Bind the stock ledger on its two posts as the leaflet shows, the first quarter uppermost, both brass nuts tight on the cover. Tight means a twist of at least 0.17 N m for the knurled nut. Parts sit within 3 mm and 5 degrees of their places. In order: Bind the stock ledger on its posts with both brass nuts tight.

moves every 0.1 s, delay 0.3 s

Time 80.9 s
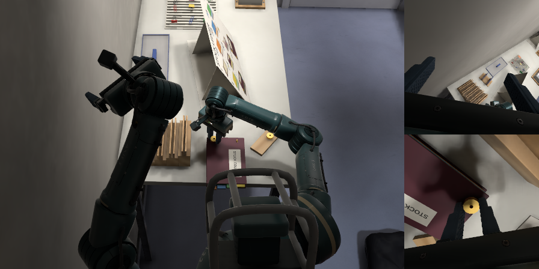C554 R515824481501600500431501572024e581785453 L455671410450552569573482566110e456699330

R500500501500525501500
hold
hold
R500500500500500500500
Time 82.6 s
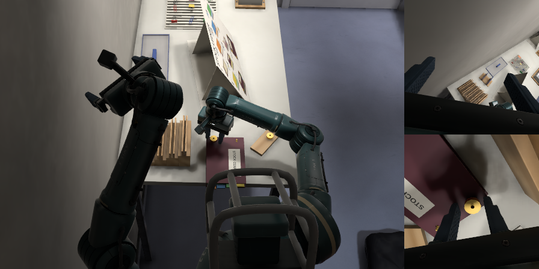C554 R515824481500600500406500534038e582784453 L455671410450552569573482566110e456699330

R500500500500442499500
R500500500500443499500
R500500500500442500500
R500500500501442500500
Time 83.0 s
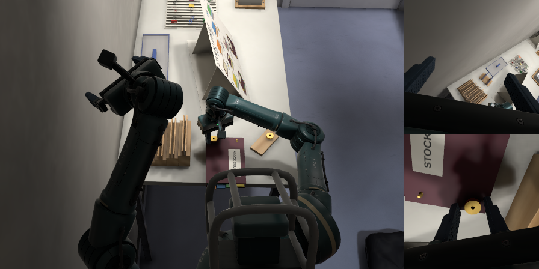C554 R515824481500600501413500451038e582783453 L455671410450552569573482566110e456699330

R500500500501442500500
R500500500500442499500
R500500500500442499500
R500500500500443500500
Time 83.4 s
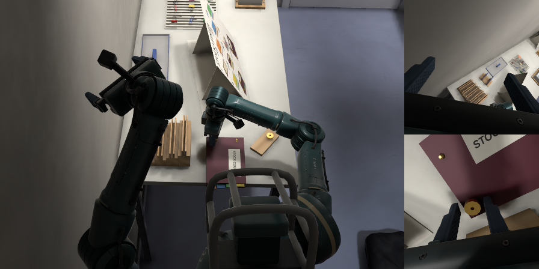C554 R515824481500600500481500402038e582782453 L455671410450552569573482566110e456699330

R500500500500443500500
R500500500501442499500
R500500500501442499500
R500500500500442500500
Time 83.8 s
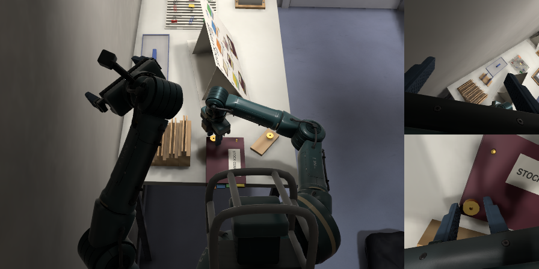C554 R515824481500600500562500421038e582781453 L455671410450552569573482566110e456699330

R500500500500442500500
R500500500500442499500
R500500500500443499500
R500500500500449499500
